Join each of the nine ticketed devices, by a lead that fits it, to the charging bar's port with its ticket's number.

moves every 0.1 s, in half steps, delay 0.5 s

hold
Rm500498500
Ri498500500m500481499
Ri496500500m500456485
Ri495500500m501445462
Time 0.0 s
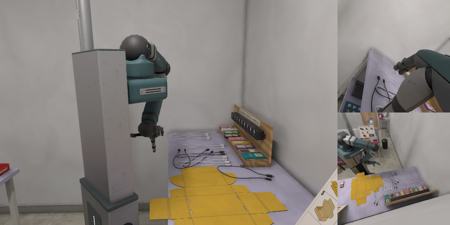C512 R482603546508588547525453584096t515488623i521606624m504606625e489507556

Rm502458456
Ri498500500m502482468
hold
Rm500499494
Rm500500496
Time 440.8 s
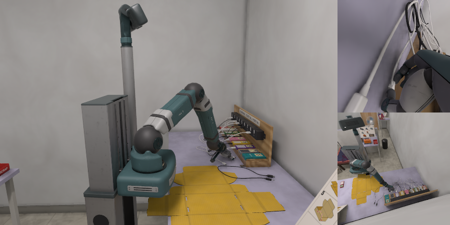C512 R596647588578562506492500600005t517531607i518560608m506543574e529536522

R500406500t501508495m500500497
R503394499m500500497
R504388500m500500497
R508386497500502500500
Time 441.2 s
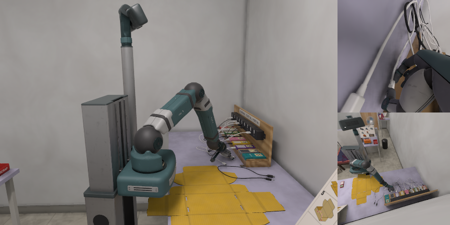C512 R596645588578562506492500600005t518532607i519560608m506543570e529535521

R513388495502502501500m500501498
R534410490503506499500
R557440489504510500500
R564474492502510501500
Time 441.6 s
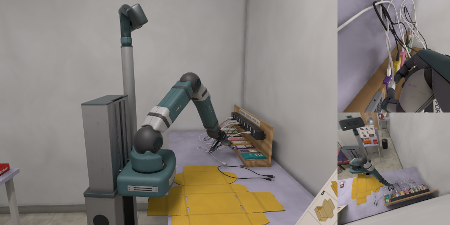C512 R596626588578562506492500600005t518532607i518560608m506543566e523522515

R555498497500508500500
R533506498m500501500
hold
hold
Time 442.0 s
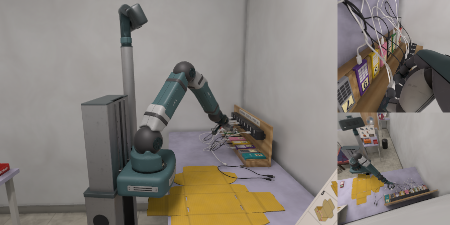C512 R599604587579562505494499600005t518532607i518560608m506544563e517511507

hold
hold
hold
R500498500
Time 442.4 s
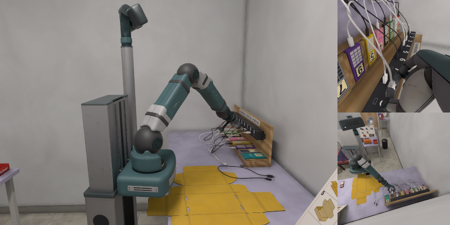C512 R611601586578562501500498600005t518532607i518560608m506545563e521514507

hold
hold
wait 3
R508520501499502502500
R519540501498502504500
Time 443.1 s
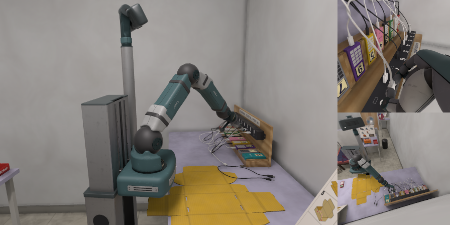C512 R611601586579562501500498600006t518532607i518560608m506545563e521514507

R528546501498504506500
R532536500498504504500
R530520500499504502500
R526508500
R513500499
hold
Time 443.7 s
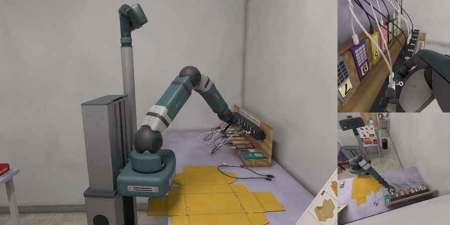C512 R614607586578563500501499600006t518532607i518560608m506545563e523517508

R500500500500500500500
R500500500
hold
hold
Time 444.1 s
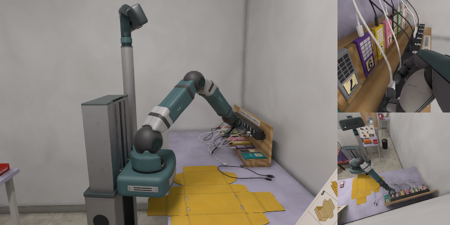C512 R620611586577564497504500600006t518532607i518560608m506545563e528522510

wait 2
R506502500498500499500t501510494i502491496
R512502503t501511493i502490495
R514502502497500501500
R514500502
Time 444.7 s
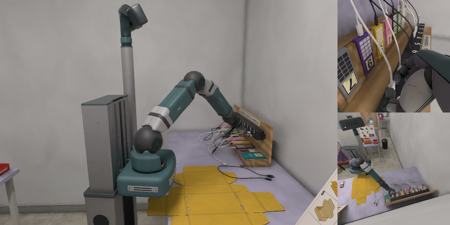C512 R620610586577564497504500600006t518532607i518560608m506545563e528522510

R509498499
Rt500514491i502487493
Rt500516490i503484491
Rt501518488i504482489
R504500500t501522485i504479486
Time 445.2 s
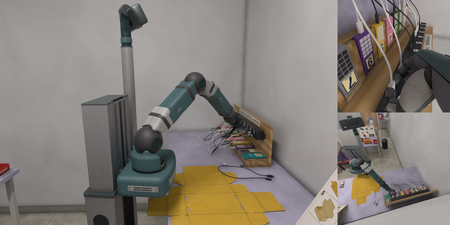C512 R622611586577564496504501600005t519532606i518560608m506545563e529524511

R506500500500500500500t501524483i505477484
R509500499498500499500
R511502500
R511500500498500499500
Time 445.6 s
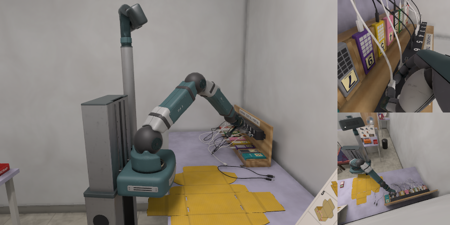C512 R622611586577564496504502600005t519533606i518560608m506545563e530524511

R511500500
hold
R510502502500500500500
hold
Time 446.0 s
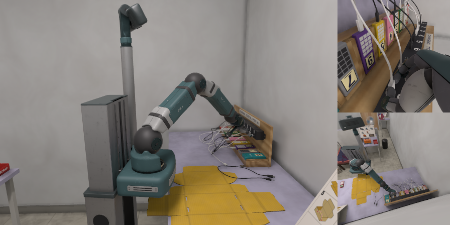C512 R623611586577564496504502600005t519533606i519560608m506545563e530524511

R508500501t500518488i503481489
R504500502t500507497i501493497
R500500500t500499500i500501500
Rt500497500i499503500
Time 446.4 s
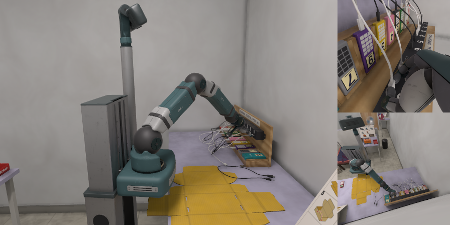C512 R623611586577564495503503600005t519533606i519561608m506545563e530524511

R500502500501500498500t500494500i499505500
R494502500502496490500
R488504502502492479500t500498500i500503500m500499502
R482504501503488467500t499500500m500499505
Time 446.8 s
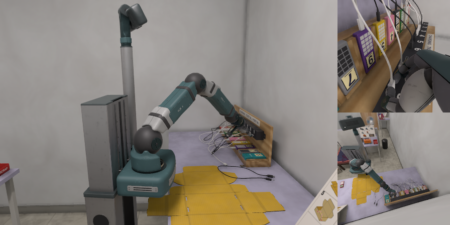C512 R623611586577564495503503600005t519533606i519561609m506545563e530524511

R480506501505486461500i500500499m500500506
R483504499504490465500t499500500m500500506
R487504499502492473500t499500500m500500505
R492502499502496486500m500499505
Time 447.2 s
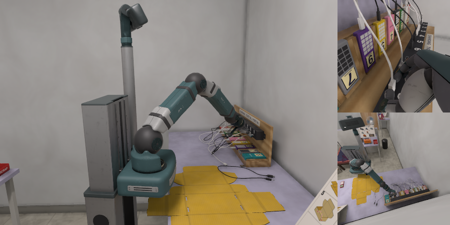C512 R623611586579562497502503600012t519528606i518565608m506545563e530524511

hold
hold
hold
Rt500505500i500495500
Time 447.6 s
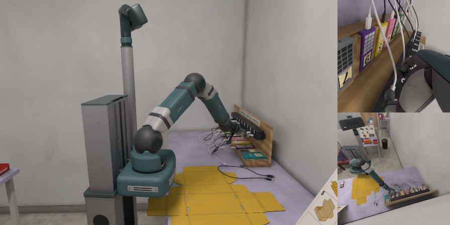C512 R619611587591540506494501600012t518528606i518566608m506545569e529524512

hold
Ri500495500
Rt500502500i501495500
R500500500i501495500
Rt500502500i501495500
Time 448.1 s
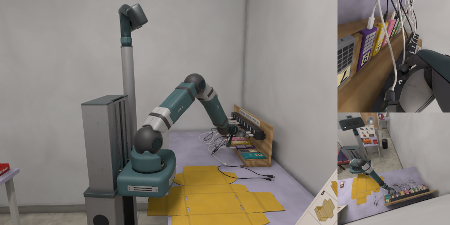C512 R618611587594534508492500600012t518528606i518566608m506544574e529525513

Rt500503500i500495500
Rt500503500i500495500
Rt500503500i500495500
Rt500503500i501495499
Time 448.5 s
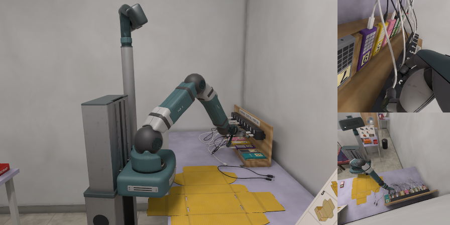C512 R618611587594534508492500600004t518533606i518560608m506544574e529525513

Rt500504500i501495499
Rt500505499
Rt500501499i500499499
Rt500506496i501494496m500500499
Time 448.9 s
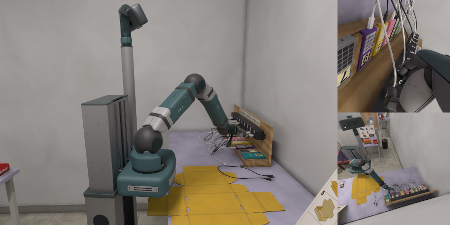C512 R618611587594534508492500600000t518536607i519554608m506544574e529525513

Rt501510494i502490494m500500497
Rt501514492i502488492
R504500500m500500497
R513500499500502500500m500500497
R520500498m500500497
R525498497500502500500i502489493m500500497
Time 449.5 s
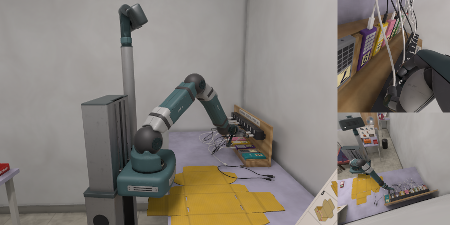C512 R618611587594534508492500600000t518537607i519551608m506544574e529525513

R529496499501502498500m500500497
R529498499500502500500m500500497
R530500500500502500500t501512495m500500497
Rm500500497
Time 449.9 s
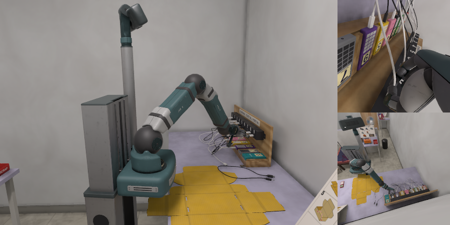C512 R619611587594534507492500600000t518539606i520550607m506544570e529526513

R527500503t501511496i502489496m500501498
R527500503
R526500504502502501500m500501499
hold
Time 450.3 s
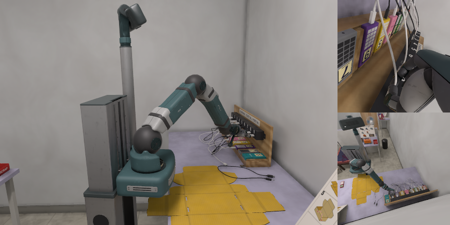C512 R621611586594534506493501600000t518539604i520550605m506544566e530526512

hold
R524500505t501508498i502490498m500500501
R520500504500500500500t500500501i500499501m500499504
R516500502t499492503i498511504m500497506
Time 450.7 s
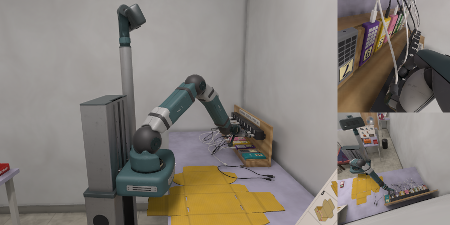C512 R622611586594534505494501600000t518540603i520551604m506545563e531526512

R510500502t499486504i498515504m500499509
R505500504t498485505i497516505
R500496506t498485505i497516506m500501505
R493482506500500504500t499495501i497513506
